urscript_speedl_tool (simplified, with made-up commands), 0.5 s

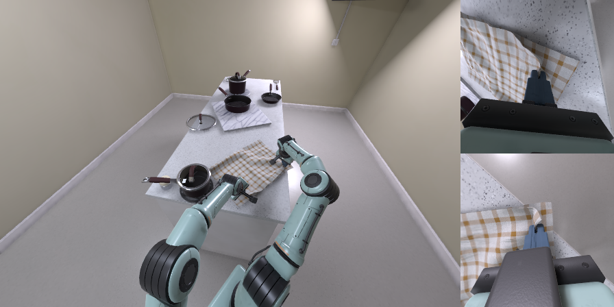R 334 691 626, 28 93 23, 64 0 -77, 3. L 58 661 420, 26 86 43, -68 48 -55, 2. Camera 1623, 0 69 72, 100 0 0

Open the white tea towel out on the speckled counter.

right: speedl(in_tool([-0.003, 0.001, 0.003, 0.00, 0.00, 0.00]), a=5)
right: rq_move(230)
left: speedl(in_tool([0.004, 0.003, 0.002, 0.00, 0.00, 0.00]), a=5)
left: rq_move(244)
